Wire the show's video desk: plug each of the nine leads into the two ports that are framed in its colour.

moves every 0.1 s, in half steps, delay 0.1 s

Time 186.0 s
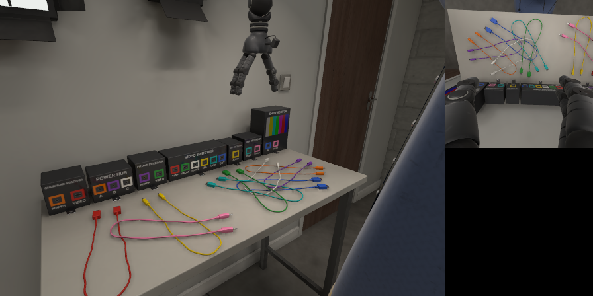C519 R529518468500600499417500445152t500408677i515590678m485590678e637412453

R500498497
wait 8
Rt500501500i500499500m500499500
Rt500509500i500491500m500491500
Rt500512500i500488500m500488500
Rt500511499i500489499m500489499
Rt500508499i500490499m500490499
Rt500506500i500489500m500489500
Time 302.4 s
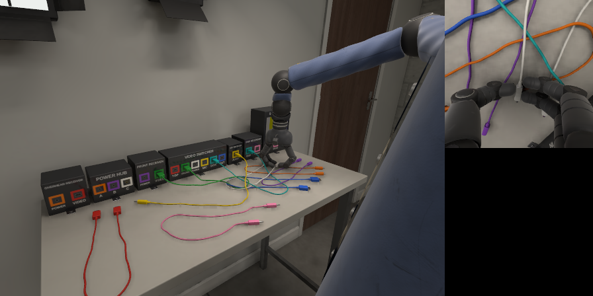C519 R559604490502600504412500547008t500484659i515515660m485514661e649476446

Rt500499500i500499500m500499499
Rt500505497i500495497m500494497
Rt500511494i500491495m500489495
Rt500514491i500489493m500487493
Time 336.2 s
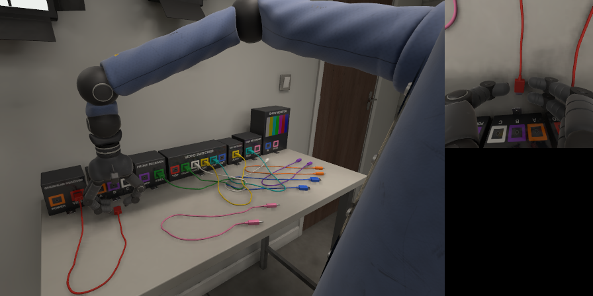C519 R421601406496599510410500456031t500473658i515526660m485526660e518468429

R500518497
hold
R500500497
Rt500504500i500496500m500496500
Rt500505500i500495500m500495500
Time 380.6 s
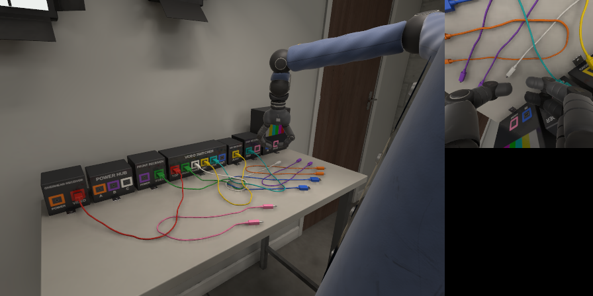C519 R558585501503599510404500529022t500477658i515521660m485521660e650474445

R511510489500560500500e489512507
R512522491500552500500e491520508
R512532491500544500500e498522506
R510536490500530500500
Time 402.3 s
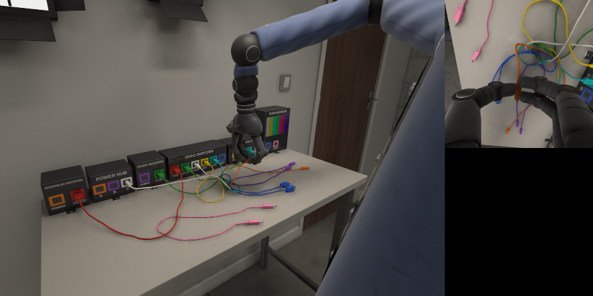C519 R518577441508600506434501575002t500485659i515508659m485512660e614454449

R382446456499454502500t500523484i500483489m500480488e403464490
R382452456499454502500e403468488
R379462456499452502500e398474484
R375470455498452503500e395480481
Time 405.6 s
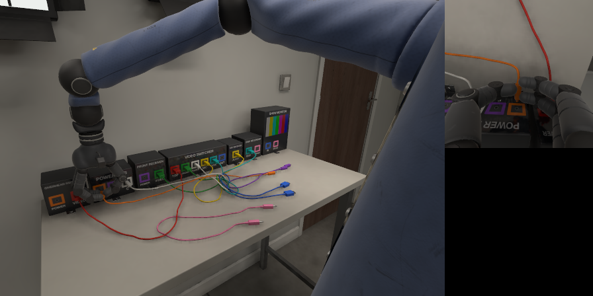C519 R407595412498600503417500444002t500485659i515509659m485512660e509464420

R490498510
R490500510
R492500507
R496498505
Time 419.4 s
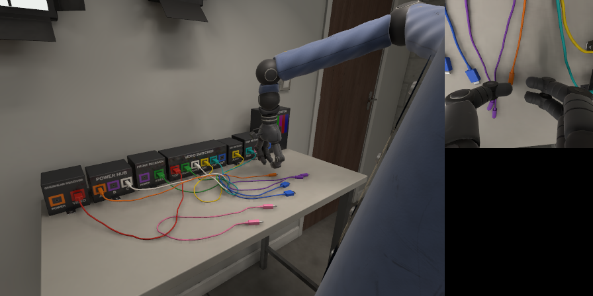C519 R548594473510599504465500594022t500477658i515521660m485521660e637468448

R498512486500508500500
R498526473500516500500
R499538472500516500500
R499542479500512500500
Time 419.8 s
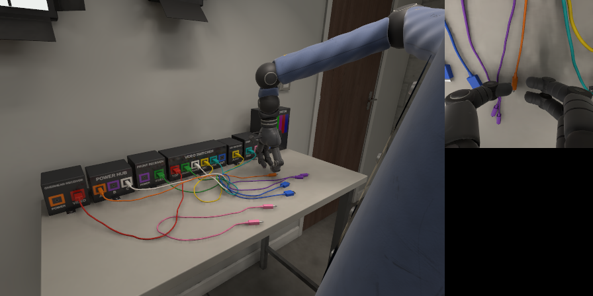C519 R547598470510599503472500596022t500477658i515521660m485521660e637470449

R500536487e492518507
R499524494500502500500
R500510497
hold
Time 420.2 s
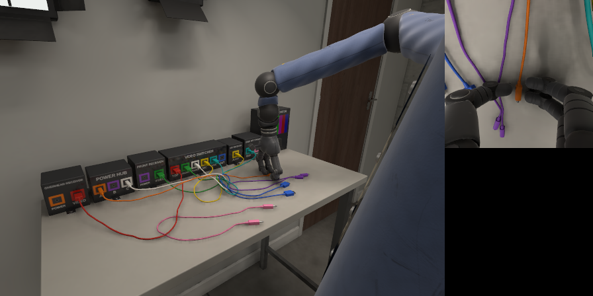C519 R547605468510599503476500597021t500477658i515521658m485521660e635473450

Rt500506501i500497502m500495500
hold
Ri500497502m500495500
Rt500503501i500497502m500495500
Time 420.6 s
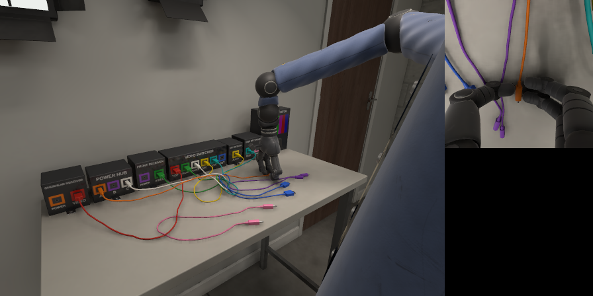C519 R547605468510599503476500597012t500483658i515518658m485517660e635473450

Ri500497502m500495500
Rt500503501i500497502m500495500
Rt500498500i500497501m500500499
Ri500497501m500501499
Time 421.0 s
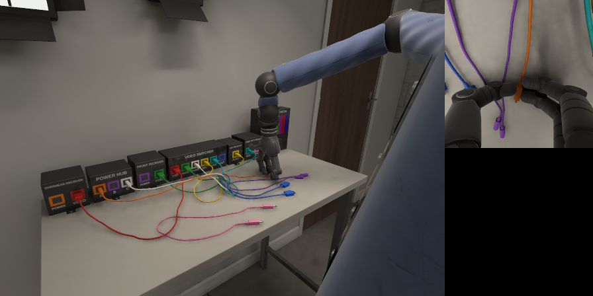C519 R547605468510599503476500597007t500485659i515514659m485513661e635473450

Ri500496501
hold
Ri500497502
Rt500508497i500497499m500493497
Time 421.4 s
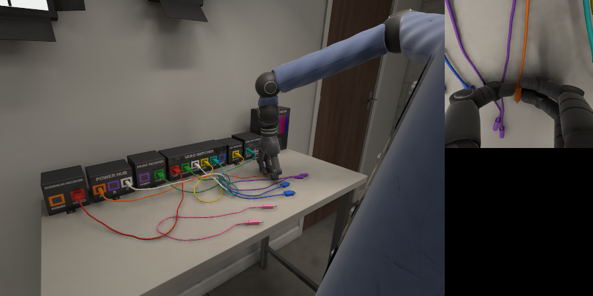C519 R547605468510599503476500597007t500483658i515511658m485515660e635473450

Rt500516491i500490495m500486493
Rt500522486i500485491m500481489
hold
Ri500485492
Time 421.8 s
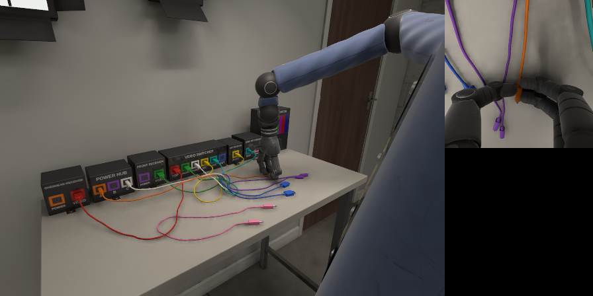C519 R547605468510599503476500597003t500486657i515510657m485513659e635474450

Rt500521486m500482490
Ri500484492
hold
R501494496
R501484496
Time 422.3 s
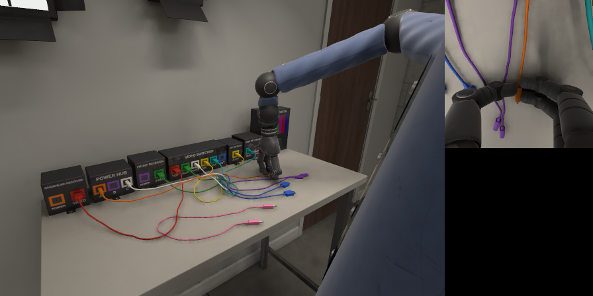C519 R547605468510599503476500597002t500486657i515510658m485513659e635473450

R500468497
R500450497t500519488i500486492m500483491
R500448497t500515491i500488494m500485493
R500454497e505480494
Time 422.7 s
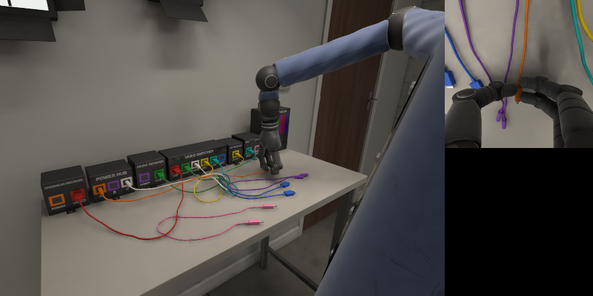C519 R548598468510599503475500597002t500486658i515510659m485513660e637471449

R500470497
R498484499
hold
hold
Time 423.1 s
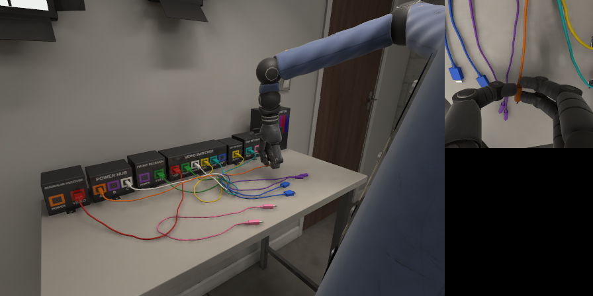C519 R548593468510599503475500597003t500486658i515510659m485513660e638468448

hold
R483480489500492500500
R462462483500484500500
R435442482501472498500
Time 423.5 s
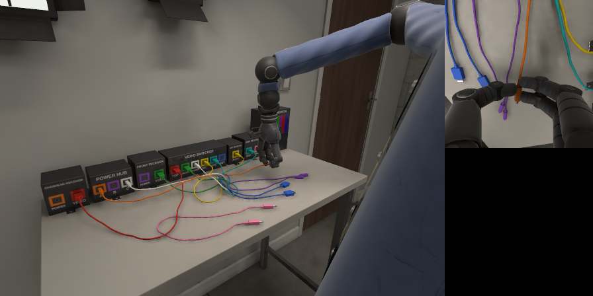C519 R545591467510599503472500596003t500486658i515510659m485513660e637467448

R414428486501462498500e431454504
R398420497500456500500e418446501
R392418504500456500500t500517489i500487493m500484492e412448499
R388422506500454500500t500519487i500485491m500483490e406452497
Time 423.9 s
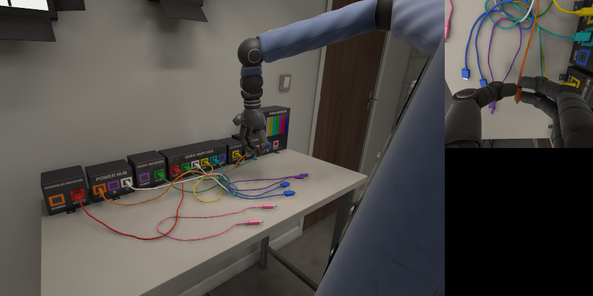C519 R527577466509599506447500585002t500486658i515510659m485513660e623458449

R385426507500454500500t500521485i500483490m500481489e404456493
R380438495500454500500t500519487i500485491m500482490e402462492
R376452479500454500500t500521485i500484490m500481489e398470491
R376468464500454500500t500522484i500483489m500480488e396478490
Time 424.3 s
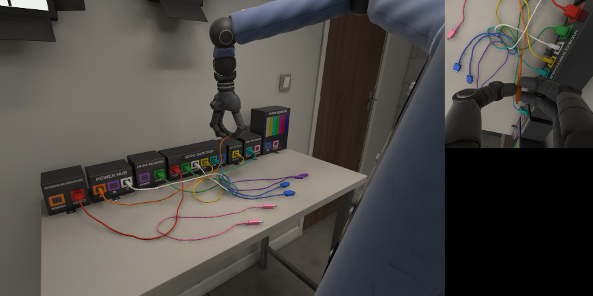C519 R502563466507599508422501562002t500486658i515509659m485512660e602447447

R376482451499456502500e395486489
R380496439499458502500e396494487
R383506431499460502500e394502486
R388516425497462500500t500520486i500484491m500482490e397510485
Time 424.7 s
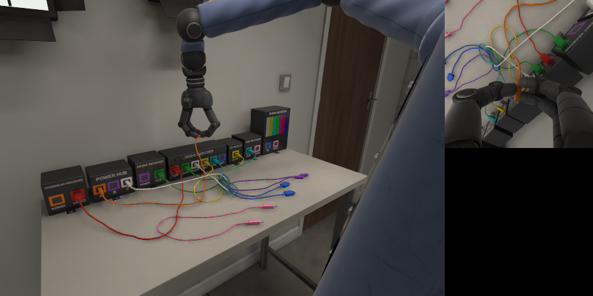C519 R476561456505600508406502534002t500486658i515509659m485512660e579442444

R389522421497464500500i500485491e395514481
R395530417497466500500e395518479
R397532417497466500500t500519488i500486492m500483491e397520475
R397530417497466500500t500521486i500484490m500482489e397520470
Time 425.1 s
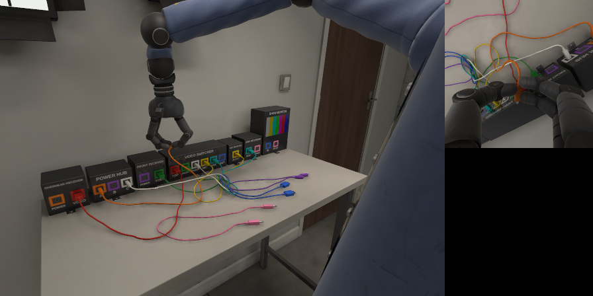C519 R453566439504600507400503509002t500486658i515509659m485512660e556444439

R396530416498468499500t500523484i500483489m500480488e393524464
R396530416500468500500e392526459
R396530419499468502500t500521486i500484491m500481490e396526454
R397532417497466500500t500522484i500482489m500479488e397528447
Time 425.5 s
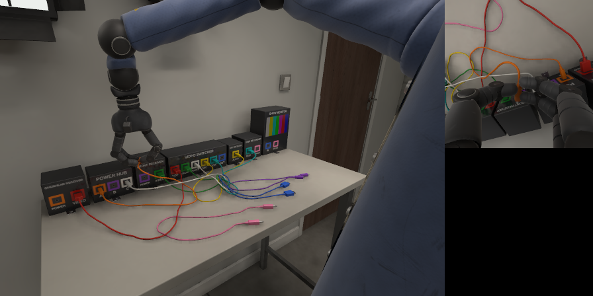C519 R431573422503600507401504484002t500486659i515509659m485513660e533447430

R399530418498466499500e396530441
R395530417498466499500t500522485i500483490m500480489e393532432
R396530419498468499500e397534427
R398534420500468500500t500523483i500482489m500479487e399538421
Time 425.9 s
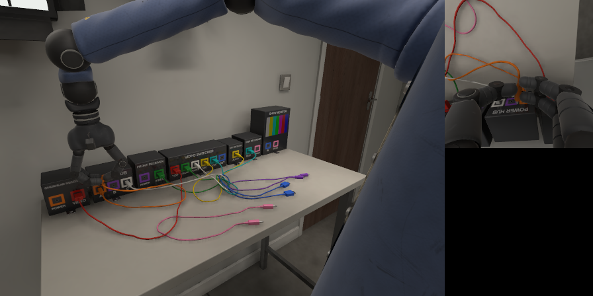C519 R410580405503600505408505461002t500486659i515509659m485512661e511452417

R399534428500470500500e405540418
R412542454500476500500
R430548483500482500500
R455542505e460562476
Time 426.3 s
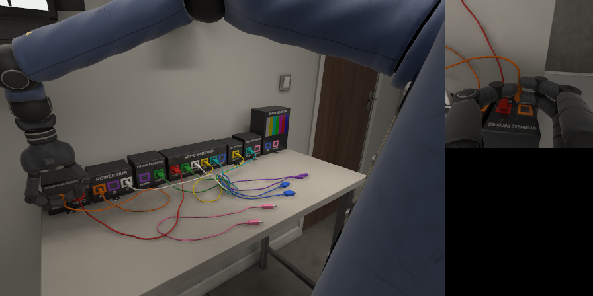C519 R390589392504600505418506443002t500486659i515509659m485512661e491460399

R476530514500496503500e482558501
R492514514t500522485i500483490m500480488
Rt500519487i500486491m500483490
Rt500517489i500487493m500484491
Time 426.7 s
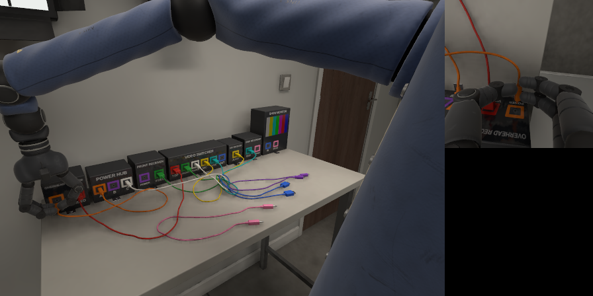C519 R384595394503600505420506440002t500486659i515509660m485512661e486470396

hold
hold
hold
R504500501
R506500502
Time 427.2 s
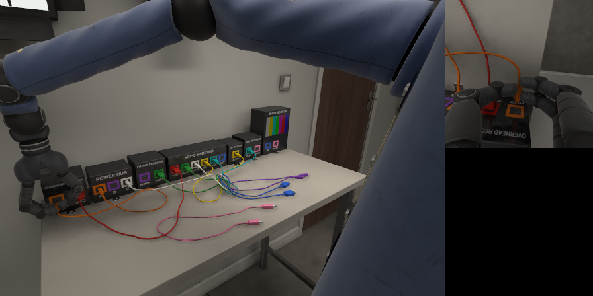C519 R384595394503600505420505440002t500486659i515509660m485512661e486470397

hold
hold
hold
R490494510500502500500
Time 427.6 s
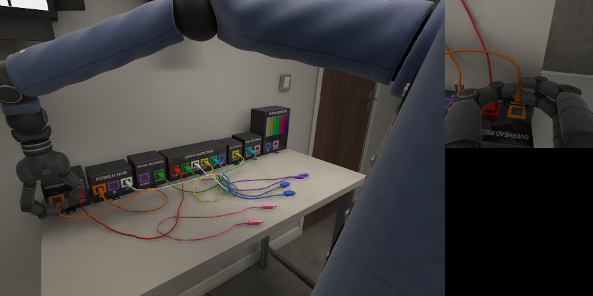C519 R385595395503600505420505440002t500486659i515509660m485512661e486470397

R482492519500504500500
R484496518
R490502513
R494500508
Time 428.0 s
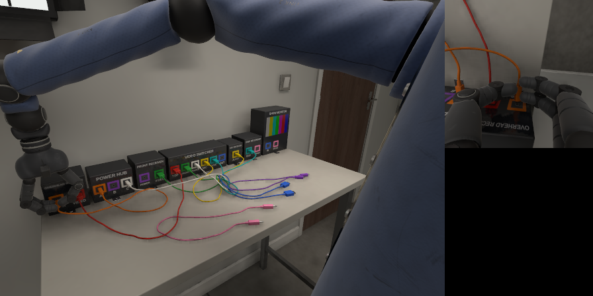C519 R382595398503600505419505442002t500486659i515509660m485512661e485472395

R498496506t500518488i500486492m500483491
Rt500520486i500484490m500482489
Rt500522484i500483489m500480488
R499498504t500523483i500482488m500479487
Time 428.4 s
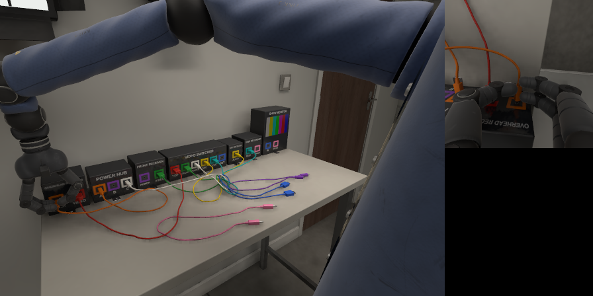C519 R381595399503600505419506442002t500486659i515509660m485512661e484472395

hold
Rt500524483
R495498509502500501500
R493496512503500502500t500524482i500481488m500478486
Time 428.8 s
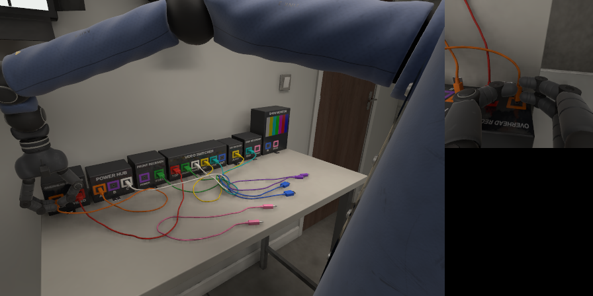C519 R381595399503600505419506442002t500486659i515509660m485512661e484472395

R490496515503500502500
R489494517503500502500
R489492517m500479487
R492494514
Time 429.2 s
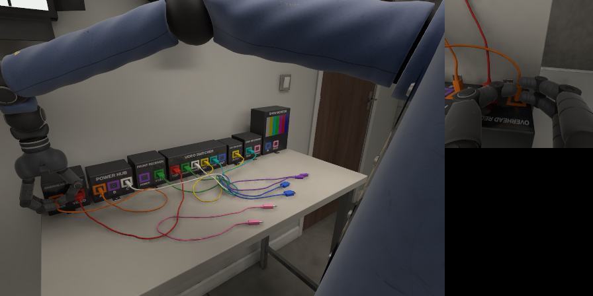C519 R380595400502600507419506442002t500486659i515509660m485512661e483473394

R492496514
R492500514
R495500509
R498498506
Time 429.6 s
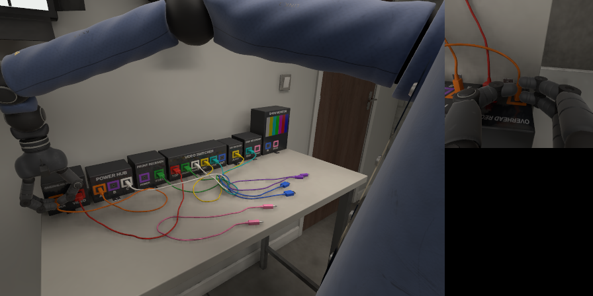C519 R380595400502600507419506442002t500486659i515509659m485512661e483473394

hold
hold
R496498505
Rt500518487i500488492m500485490
Rt500505495i500500498m500497496
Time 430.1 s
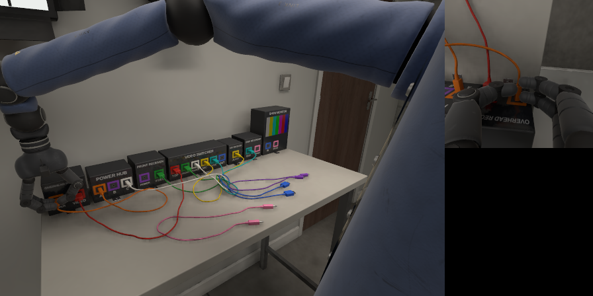C519 R380595400502600507419506442002t500486659i515509659m485512661e483473394

Rt500495499i500509500m500506499
Rt500494500i500510501m500507499
Rt500494501i500509502m500507501
Rt500494501i500504501m500507501
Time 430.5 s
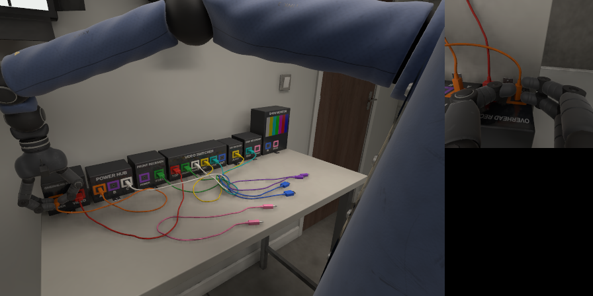C519 R380595401502600508419506442009t500484657i515516659m485514659e483473394

Ri500501500
R502494501t500493502i500502500m500509502
R507476495t500493502
R517458485t500492501i500503500m500509501
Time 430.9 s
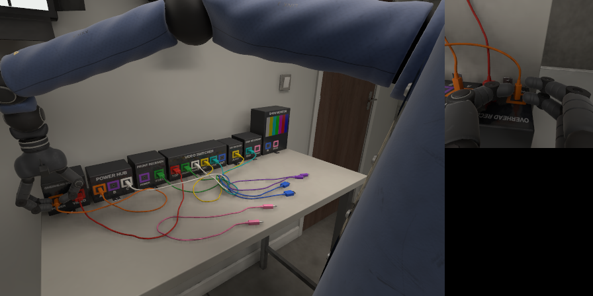C519 R380595401502600508419506442018t500478658i515520660m485519659e483473394

R546448467499504502500i500506500m500510500e537454531
R579454458499510502500t500499500i500505500m500503500e555452553
R609470484499520502500t500501500m500499500e578462579
R627490516499528502500m500496500e591482594
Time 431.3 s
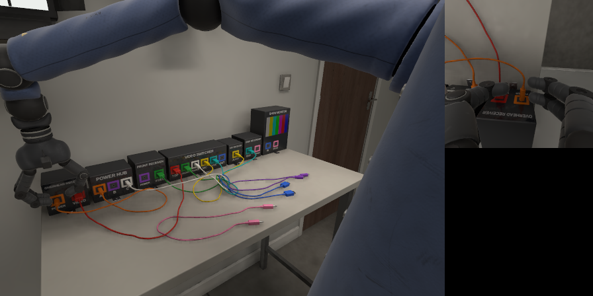C519 R388586395501600508417505445034t500471659i515525660m485530660e491463401

R637500536499532502500e602494600
R634502539500532500500e604498591
R633502541498534499500e607498584
R634502539498534499500e608500577
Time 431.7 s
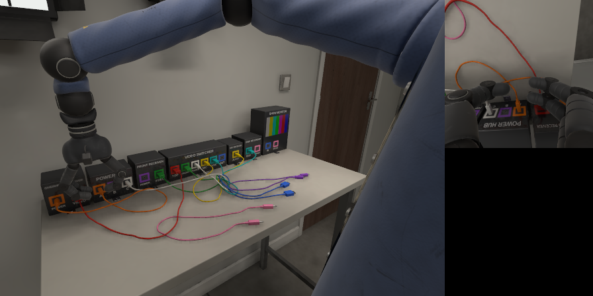C519 R415585401501600508407504464031t500472659i515526660m485526660e513459421

R634502539500534500500e610504571
R633502541500534500500e612506565
R633502541500532497500e612506558
R633502541500532497500e615506552
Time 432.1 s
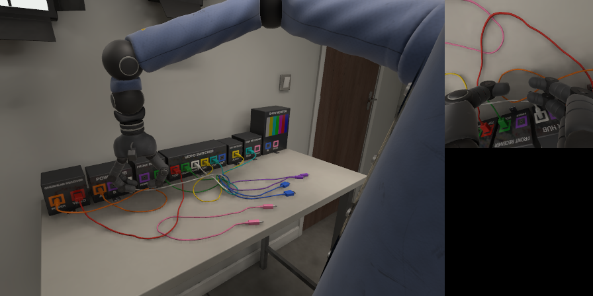C519 R443586410501600508401502487031t500472659i515526660m485526660e537458437

R632502540501532498500e618506547
R633502541501534498500e625504542
R632502540500534500500e625508535
R632502540500534500500e627514529
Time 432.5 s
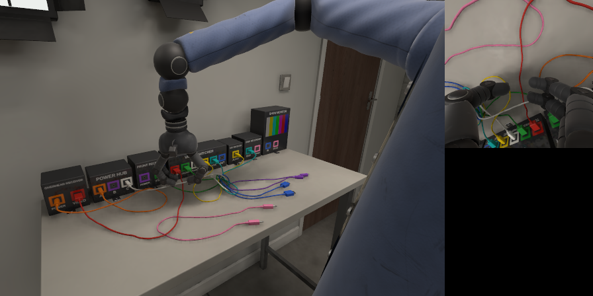C519 R471587419503600508401502511031t500472659i515526660m485526660e562458447

R632502540501532498500e630512523
R632500540501532498500e629512514
R627500539501532498500e632514510
R629500540501534498500e636518502
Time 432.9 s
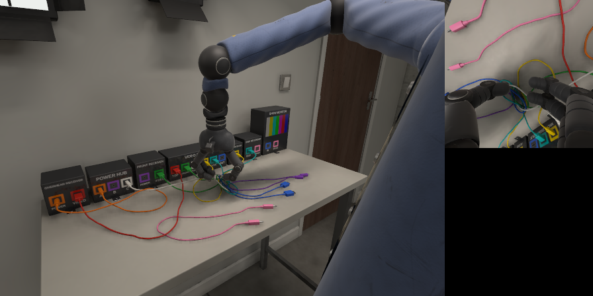C519 R499587428504600508406501534031t500472659i515526660m485526660e591460452

R632502540501534498500e641520496
R630502538503532500500e640520487
R627502539504532498500
R626506538502534497500
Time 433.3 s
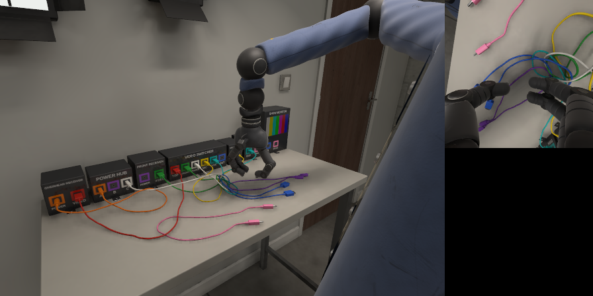C519 R527588437505600507417500556031t500472659i515526660m485526660e621464451

R608516531501534498500e610536477
R590522528501532498500e588532478
R561522520501524498500
R537518511501518498500
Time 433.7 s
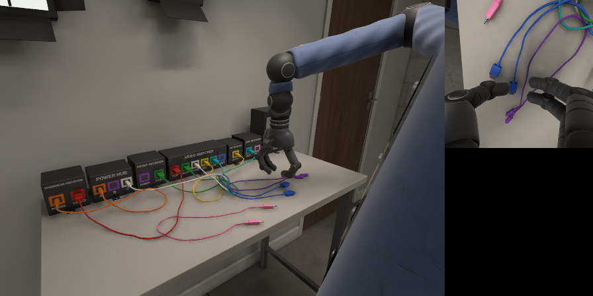C519 R551592445507600507433500574031t500472659i515526660m485526660e645470446

R518510504
R506502499
hold
hold
